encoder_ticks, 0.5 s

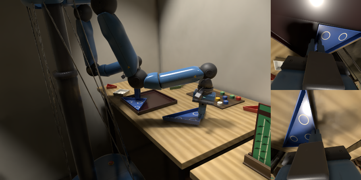R joints 37 13 88 2 -107 -73, 414 -459 35, -7 9 -99, 60 -80 -11, 3. L joints -47 -5 110 7 -105 3, 283 -38 41, -9 -9 -99, -70 -70 12, 13. Torso joints 716. Base. Camera -211 -1086 485, 39 86 -33, 89 -44 -9
2468,2195,3047,2067,834,1214,3,1518,1993,3299,2132,855,2086,13,716,0,0,2048

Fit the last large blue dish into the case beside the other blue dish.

2384,2125,3212,2078,746,1288,0,1636,2019,3319,2111,791,1912,22,716,0,0,2048
